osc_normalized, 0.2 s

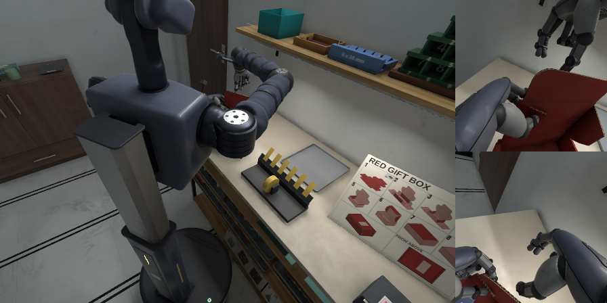R 670 9 267, -13 -2 -99, 99 10 -13, 60, tips 15 9 125, 24 84 125, 6 84 125, -10 40 66, -21 39 59. L 609 36 177, -1 -85 -52, -100 0 0, 2, tips 14 -37 123, 24 -54 124, 2 -54 124, -10 -43 56, -22 -42 51. Base. Camera -355 -392 807, 68 30 -67, 42 -91 2

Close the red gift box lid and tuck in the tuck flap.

[0.000, -0.004, 0.000, 0.000, 0.000, 0.000, -0.25, 0.000, 0.000, 0.000, 0.000, 0.000, 0.000, 0.000, 0.000, 0.000, 0.000, 0.000, 0.000, 0.000, 0.000, 0.000, 0.000, 0.000, 0.000, 0.000, 0.000, 0.000, 1.00, 0.000, 0.000, 0.000, 0.000, 0.006, -0.006, -0.005, 0.016, -0.013, 0.000, 0.000, 0.000, 0.000, 0.000, 0.000, 0.000, 0.000, 0.000]
